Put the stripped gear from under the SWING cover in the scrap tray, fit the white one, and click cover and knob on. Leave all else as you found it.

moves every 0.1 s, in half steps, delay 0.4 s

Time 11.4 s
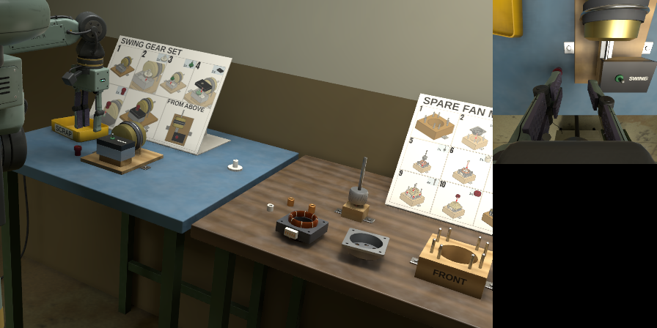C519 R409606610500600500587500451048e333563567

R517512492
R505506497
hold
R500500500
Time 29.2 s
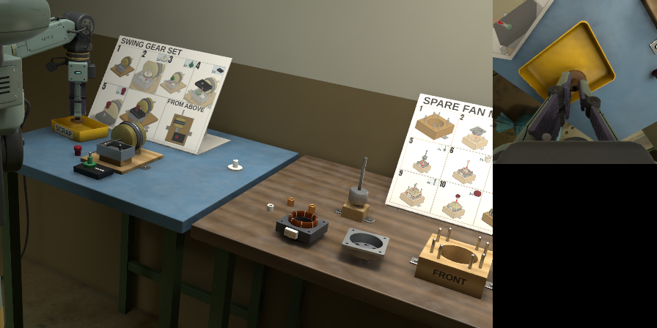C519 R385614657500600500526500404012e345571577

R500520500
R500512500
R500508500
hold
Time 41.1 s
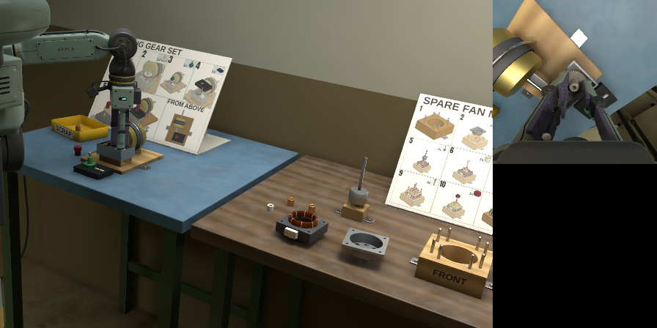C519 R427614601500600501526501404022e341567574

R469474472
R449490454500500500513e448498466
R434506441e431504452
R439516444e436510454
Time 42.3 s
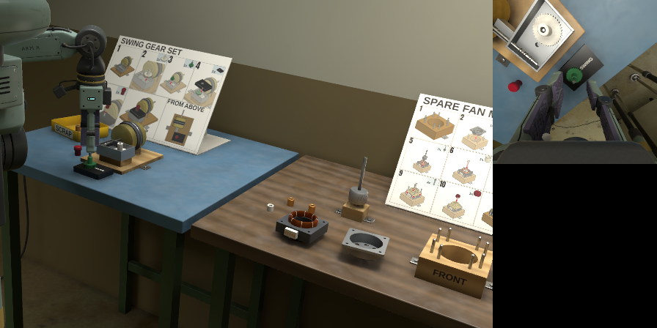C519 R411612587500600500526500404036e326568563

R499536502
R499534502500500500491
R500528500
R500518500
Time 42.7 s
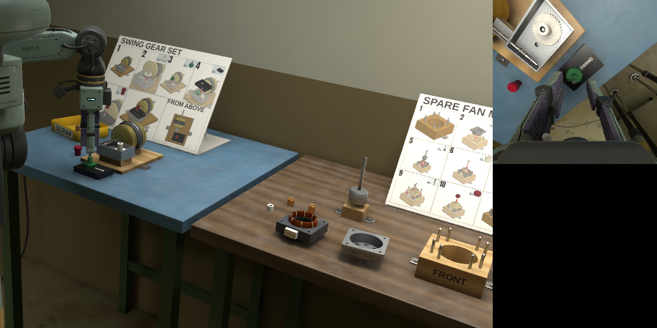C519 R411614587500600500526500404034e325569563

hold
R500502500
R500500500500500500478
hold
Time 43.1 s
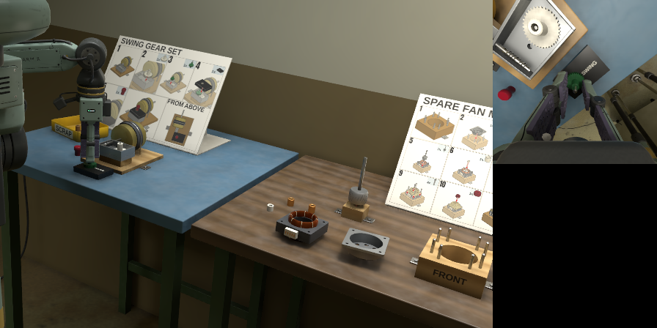C519 R411621587500600500526500404022e325573564

hold
hold
hold
hold
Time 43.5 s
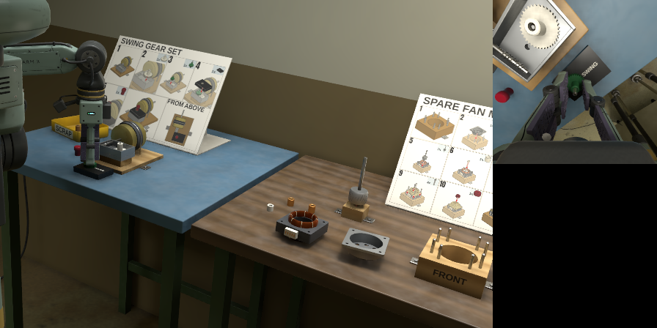C519 R411621587500600500526500404015e325573564

hold
hold
R500478500e501480496
R501456502
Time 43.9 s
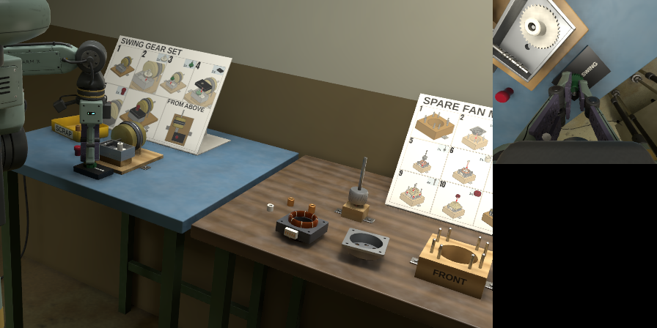C519 R411621587500600500526500404010e325573564

R511436520
R524428538
R536430561
R542448571e559466534
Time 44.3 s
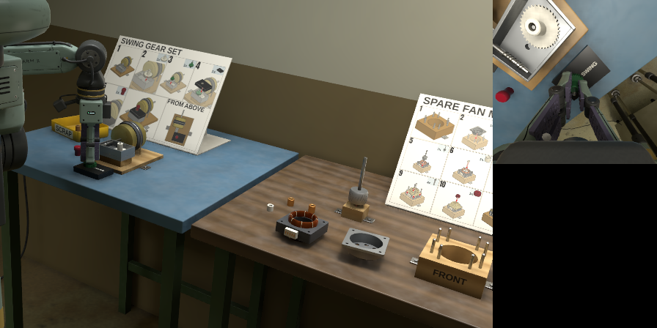C519 R411618587500600500526500404009e325570563

R536486561
R525526543
R512544522
R504540507
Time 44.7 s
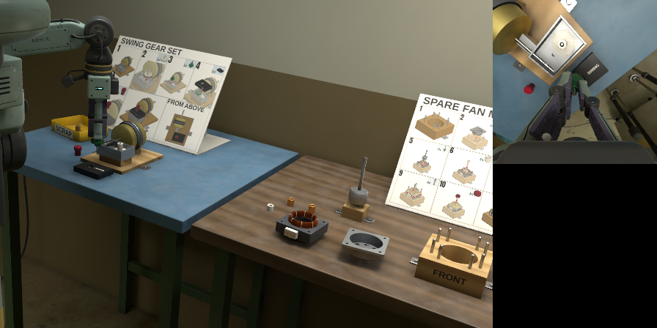C519 R417604597500600499526499404009e335563569

R500522500
hold
R500502500
hold
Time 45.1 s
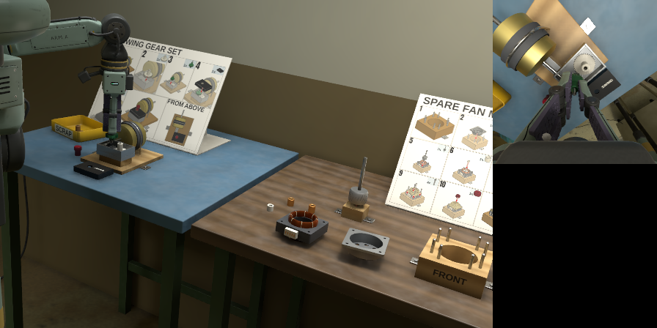C519 R421608604500600500526500404009e339566572

hold
hold
R500502500
R500506500
R500510500
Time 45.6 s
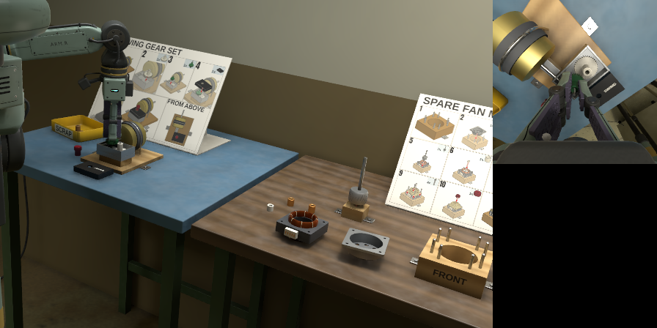C519 R421610604500600500526500404009e338567572

R500510500
R500510500
R500512500
R500510500
hold
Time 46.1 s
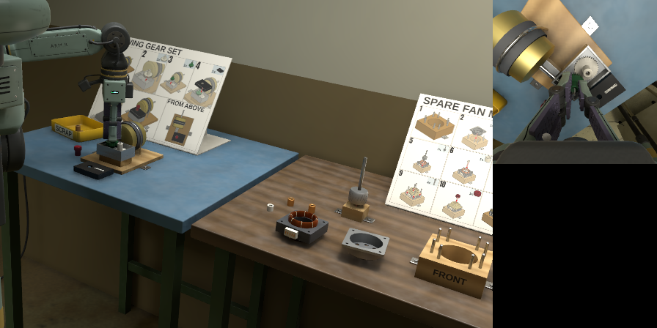C519 R421612604500600500526500404009e338568573

hold
R500502500500500500511
hold
hold
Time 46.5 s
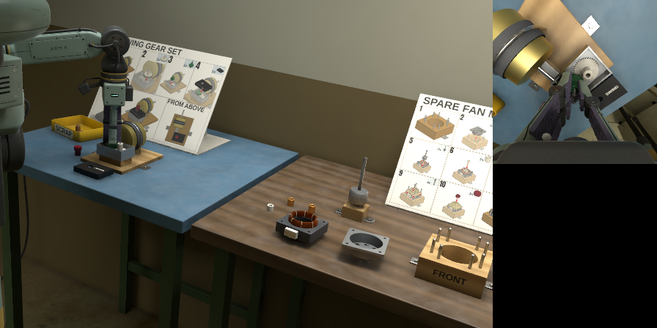C519 R421613604500600500526500404009e338568573

hold
hold
hold
R500492500
R500480500
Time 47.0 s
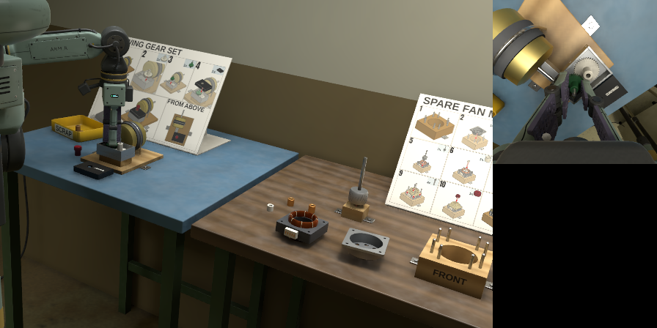C519 R421614604500600500526500404020e338569573

R500466500500500500516
R500458500
R498462493500492500534
R493478481500478500500e491476487
R486498469500468500540
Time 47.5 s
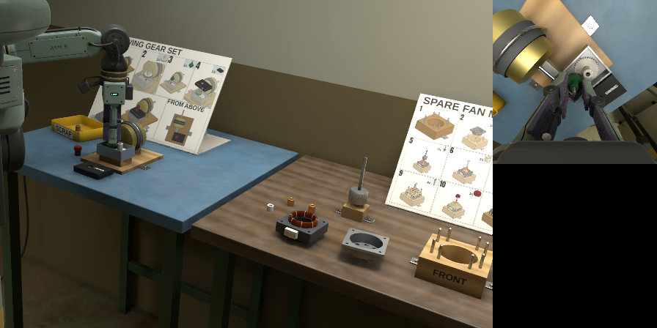C519 R421611604500600500526500404020e338567573

R484512462500462500533
R486522462500462500540
R486528464500462500534
R485530466498462499536e477498481
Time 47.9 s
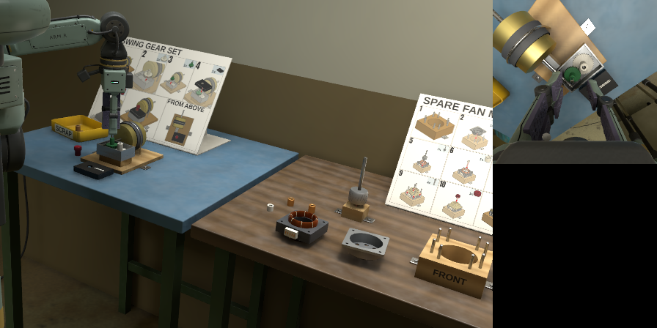C519 R420605602500600500536500407046e337563570

R487532467498462499500e480496482
R488534469500462500500e480496482
R488536471500462500500
R490534476498464499500
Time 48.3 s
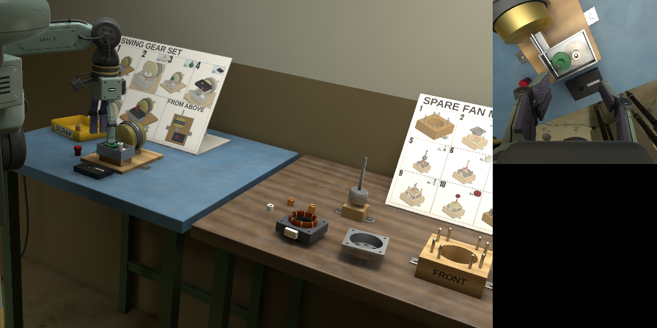C519 R417610594500600501560501420081e331563566

R493532481498470499500
R497524491500480500500
R499510496500490500500
hold
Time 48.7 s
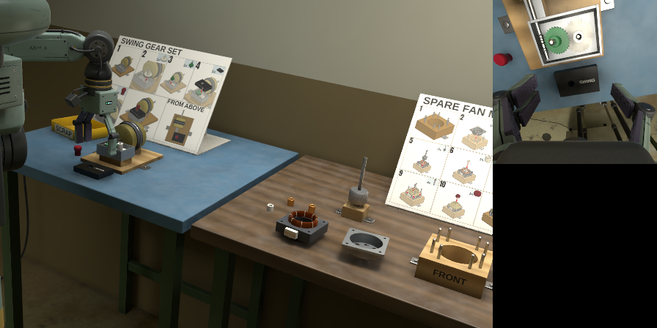C519 R415617587500600500580500440104e327563563

R500500500
hold
R499506502500502500496
R499518502
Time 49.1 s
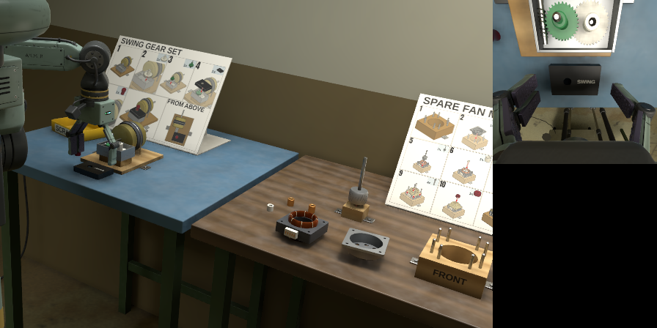C519 R414621585500600500587500451104e327563562

R500526500500502500492
R500528500
R500524500
R500518500e500500500
R500510500e502498501
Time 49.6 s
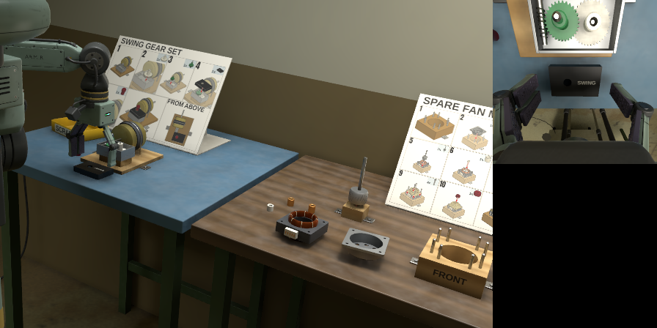C519 R414623586500600500587500450099e326565563

hold
hold
hold
R500500500500500500460
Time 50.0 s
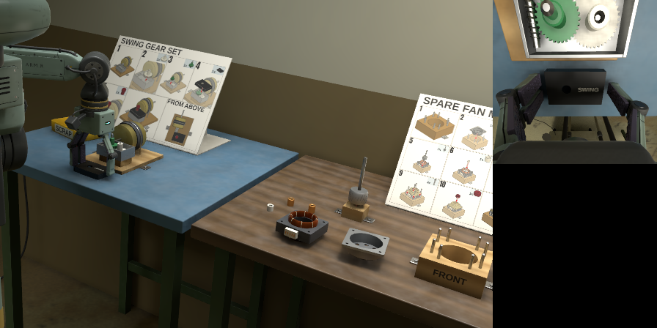C519 R414628586500600500587500450096e326566563

R500500500500500500460
R500500500500500500460
R500500500500500500460
R500500500500500500460
R500500500500500500490
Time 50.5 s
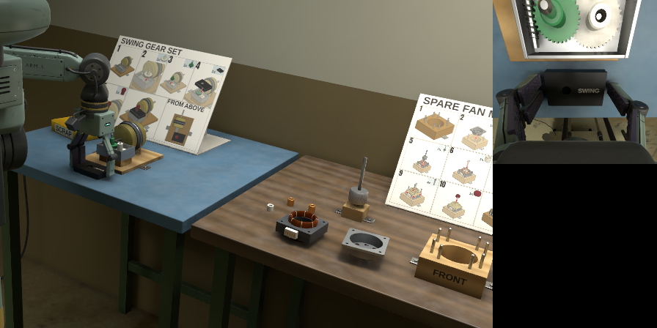C519 R414628586500600500587500450095e326566563

R500500500500500500490
R500500500500500500490
hold
hold
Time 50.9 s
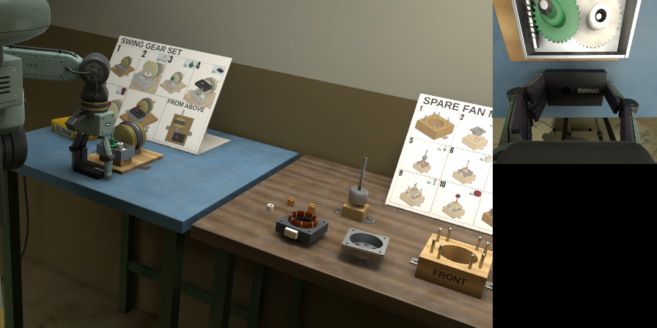C519 R414628586500600500587500450082e326566563

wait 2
R500486500
R502466501
R503440505
R506422514e513462498
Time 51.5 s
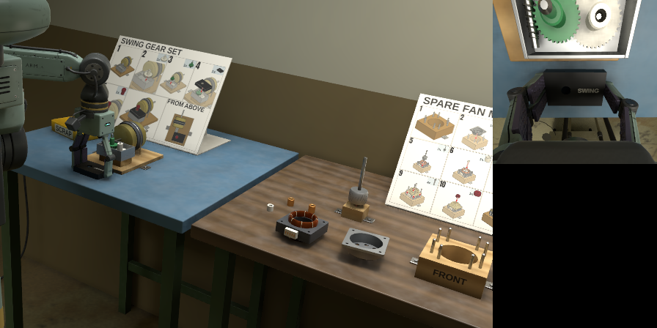C519 R414628586500600500587500450081e326566563

R515416527e525458505
R524422538e537464515
R534438554500498500500e547470524
R538462561
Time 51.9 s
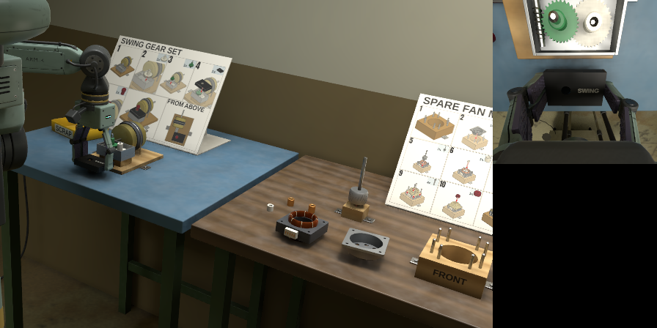C519 R414619586500600500587500450081e328561562

R533490556
R523514540
R512538522
R504552507
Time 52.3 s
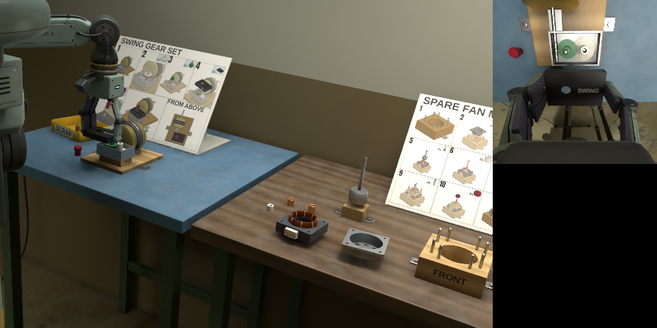C519 R419605594500600500587500450081e334556565

R501540502
hold
hold
hold
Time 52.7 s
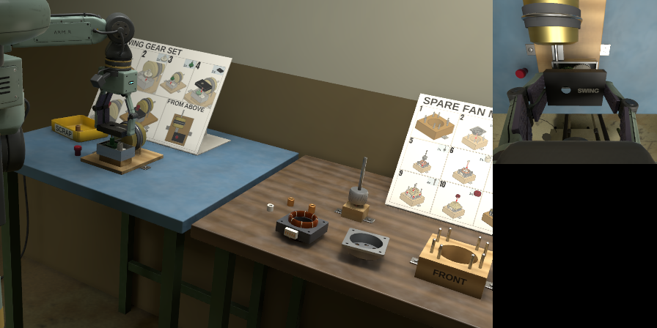C519 R424608603500600500587500451081e340559571

hold
R498504499
R499508498
R500510500
R500510500
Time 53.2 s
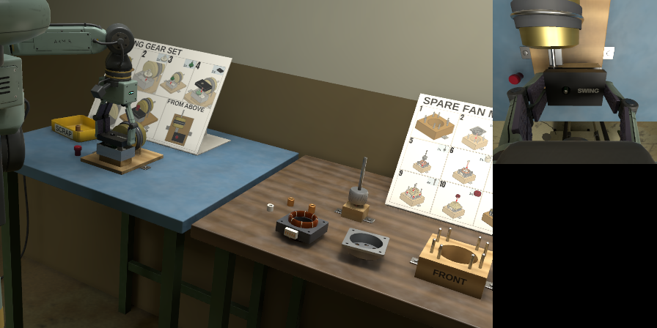C519 R424612603500600500587500451081e340560571

R500510500
R500510500
R500510500
R500514500
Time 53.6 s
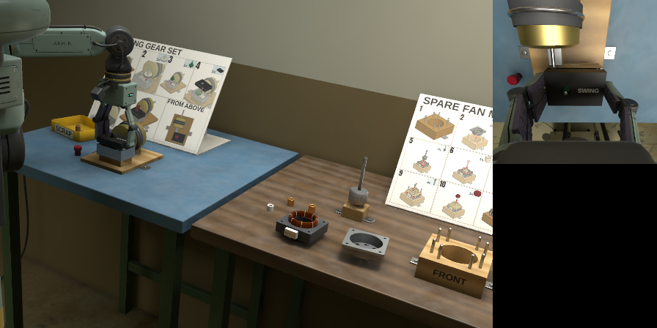C519 R424614603500600500587500451081e340561572

R500518500
R500522500
R500526500
R500528500
hold
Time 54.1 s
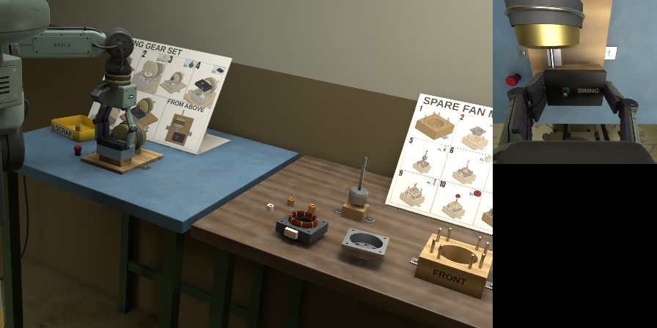C519 R424614603500600500587500451081e340562572

hold
R500514500
R500504500498500501511
R500500500
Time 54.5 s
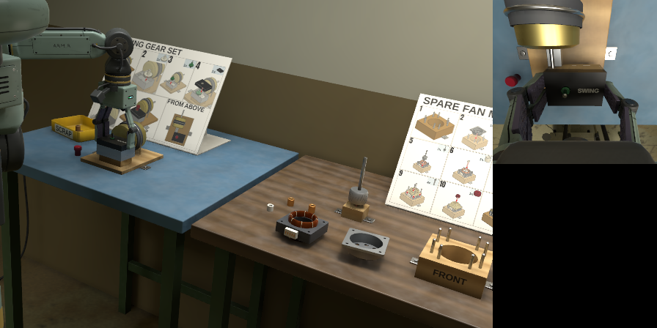C519 R424614603500600501587500451082e339562572

hold
hold
R500498500
R500486500
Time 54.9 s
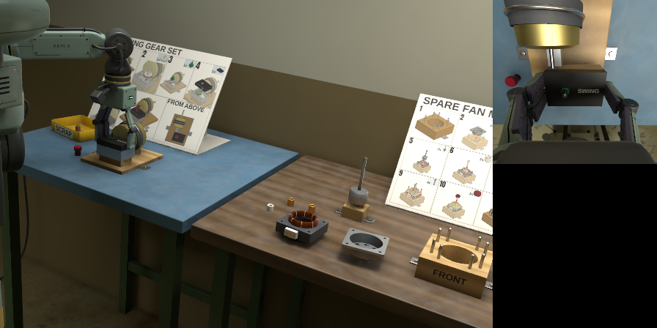C519 R424615603500600500587500451086e340562572

R497468503
R478454510
R456450520500500500493e478478477
R430454533e464484468
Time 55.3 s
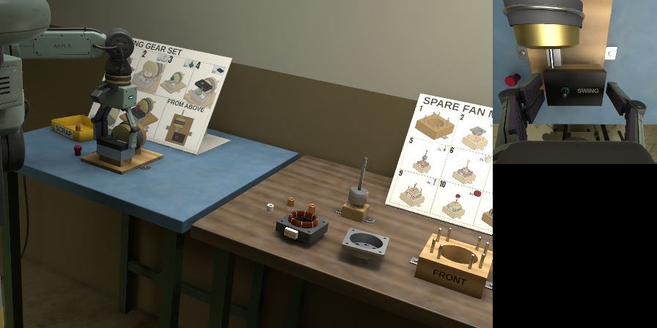C519 R424614603500600500587500451093e340562572

R410468542500500500470e456498466
R408504544e454518472
R413538541500500500460e457532477
R438566527499500502460e465542485
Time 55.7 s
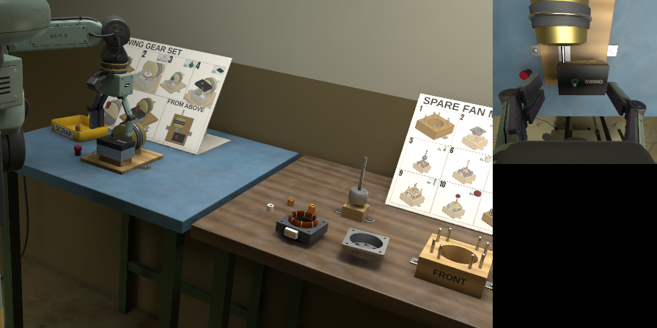C519 R418605606500600500587500451093e335558567

R464578516499500502460e474540490
R486566506500500500460
R495544503502500501464
R500522500
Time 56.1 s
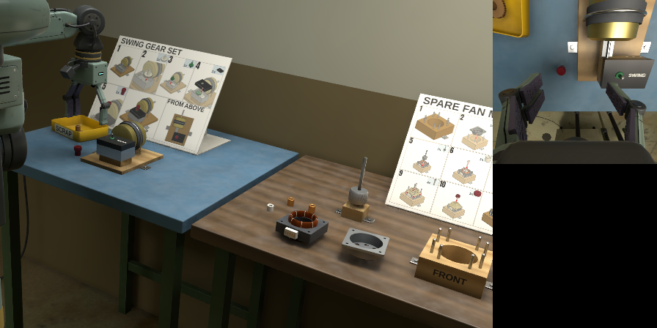C519 R399607614500600500587499451089e326564562

hold
hold
R500500500
hold
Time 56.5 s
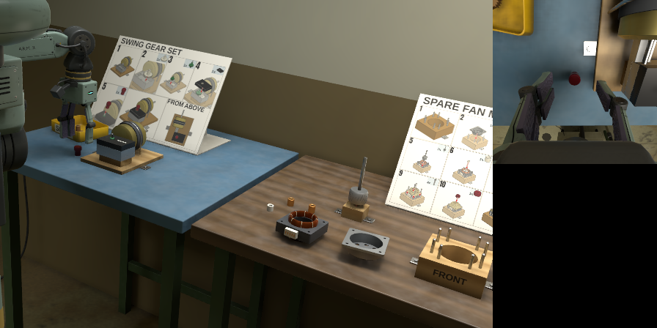C519 R396619616500600500587500451056e324569562

hold
R500512500500500500496
R501522498498500499491
R499528498
R498526499500500500494
R500520500
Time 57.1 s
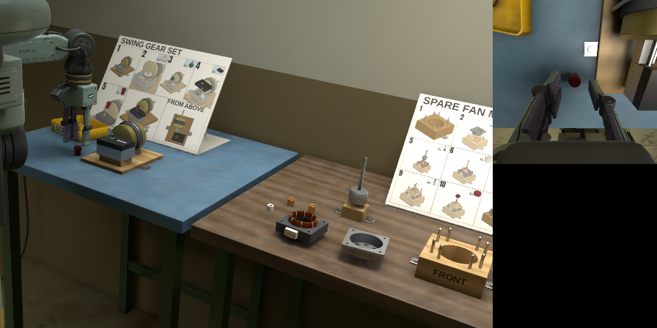C519 R396620616500600500587500451042e324569562

R500514500
hold
hold
hold
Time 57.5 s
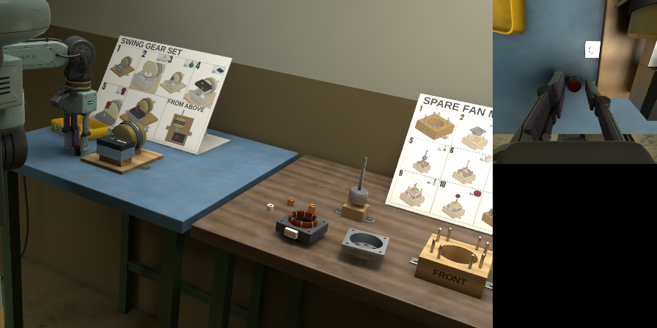C519 R396625615500600500587500451032e324573562

R500500500500500500469
hold
hold
hold
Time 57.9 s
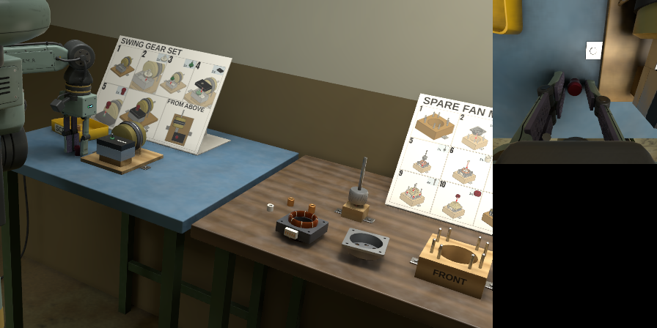C519 R396626615500600500587500451032e324573562

hold
hold
hold
hold
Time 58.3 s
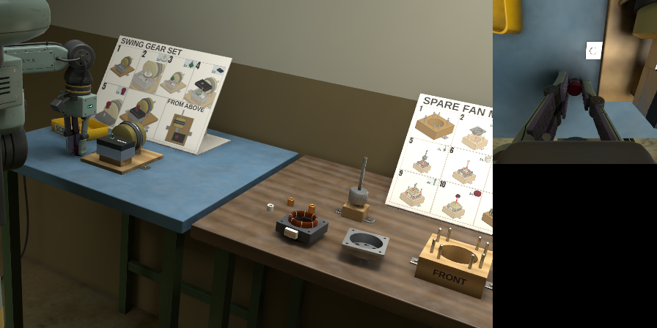C519 R396626615500600500587500451019e324573562

hold
hold
R505484497e501486498
R512466495e508478502
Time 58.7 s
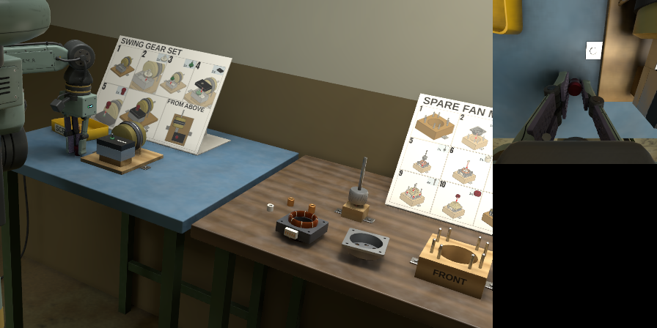C519 R396626615500600500587500451018e324573562

R529444488e517466507
R548432479e527462514
R562426473e538456520
R567434470e542458521
R570442469e544464521
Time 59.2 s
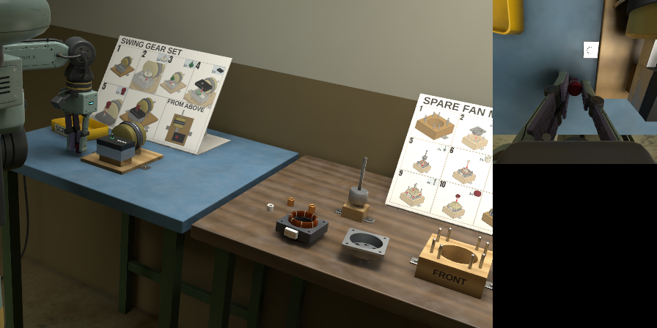C519 R398622615500600500587500451018e325569563

R565452471e542468519
R553470476
R539488482
R521506492
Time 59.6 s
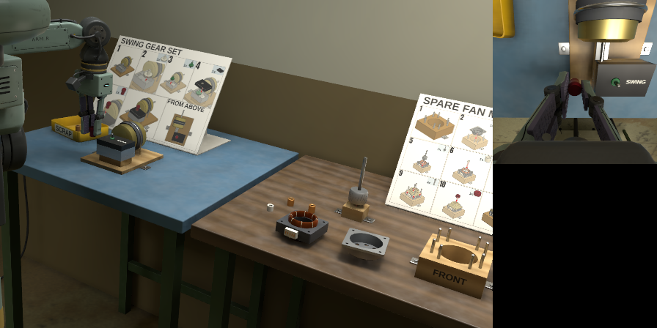C519 R411607609500600500587500451018e334560567

R507516498
hold
hold
hold
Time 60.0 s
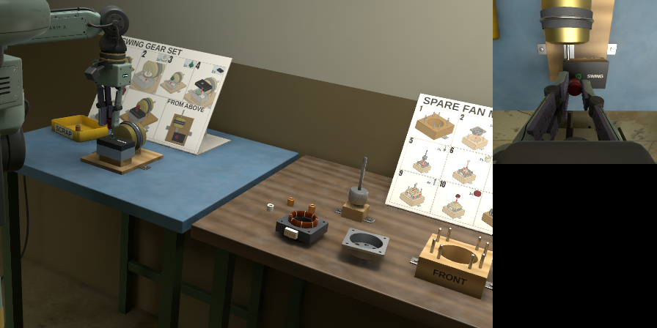C519 R421602604500600500587500451018e339557570

R500502500
R500506500
R500510500
R500510500
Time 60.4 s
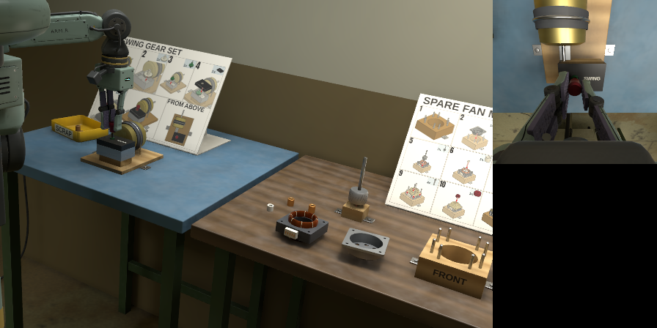C519 R421604604500600500587500451018e339558570

R500510500
R500510500
R500516500
R500518500
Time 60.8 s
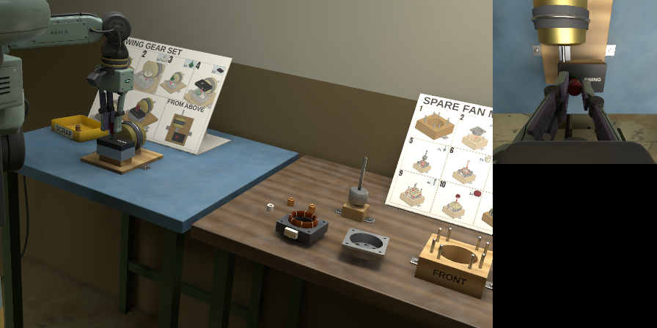C519 R421605604500600500587500451018e339559570

R500512500
R500512500
R500516500
R500520500
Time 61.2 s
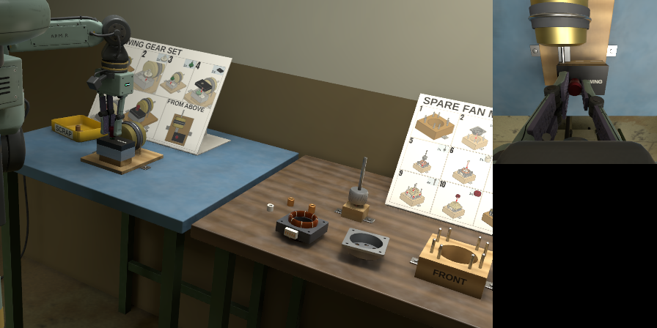C519 R421608604500600500587500451018e339560571

R500524500
hold
hold
R500512500
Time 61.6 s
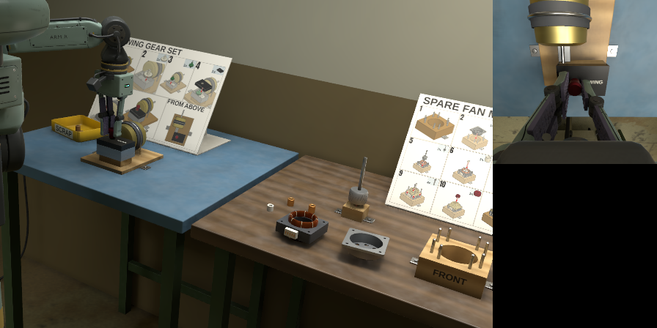C519 R421608604500600500587500451018e338561571

R500504500498500499510
R500502500
R500500500
hold
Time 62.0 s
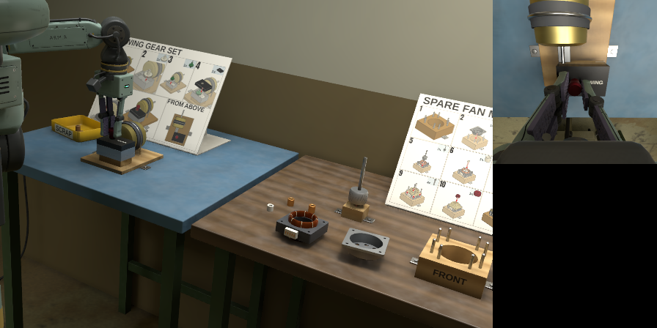C519 R421608604500600501587500451018e338561571

R500494500499500502509
R500474500
R499452498500500500528
R493440488e498470487
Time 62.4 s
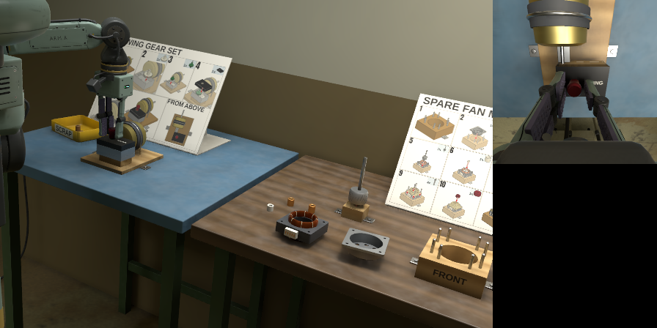C519 R421608604501600500587499451029e338561571

R487438475500500500529e490466478
R479438465e485468475
R476444462e481474473
R481458467
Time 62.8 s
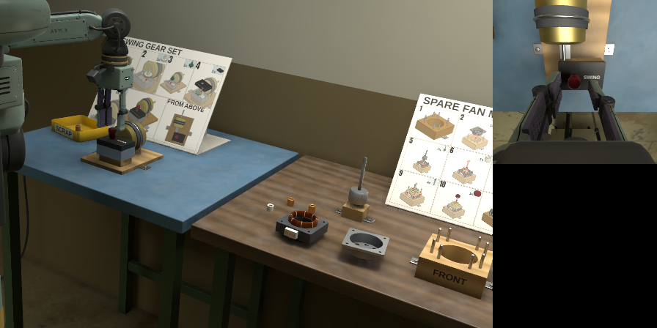C519 R421600603500600500587500451048e339557569

R488476478
R495490490
hold
hold
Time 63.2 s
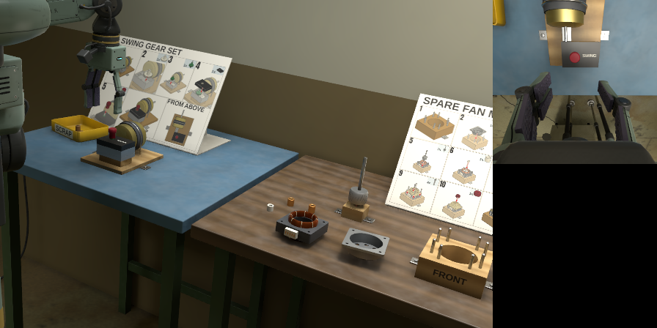C519 R416588596500600500587500451070e335551564

hold
hold
hold
hold
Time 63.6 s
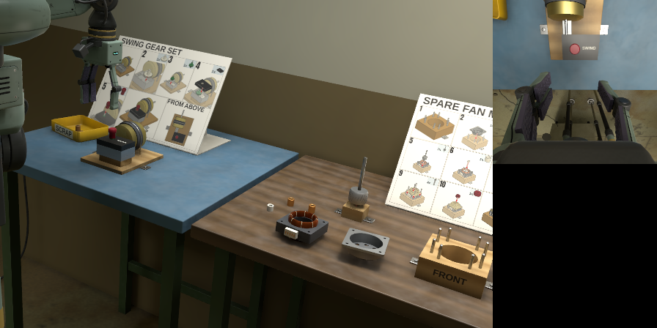C519 R416587594500600500587500451070e335551563

hold
hold
hold
hold
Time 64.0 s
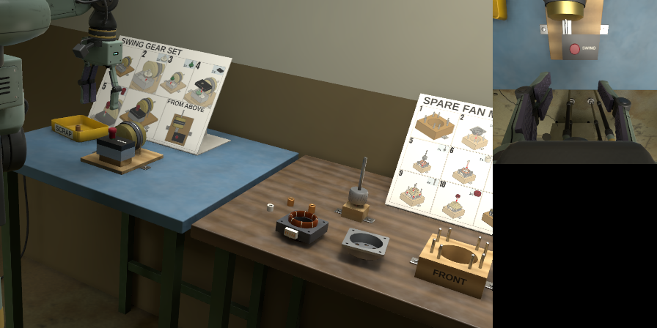C519 R416587595500600500587500451070e335551563

hold
hold
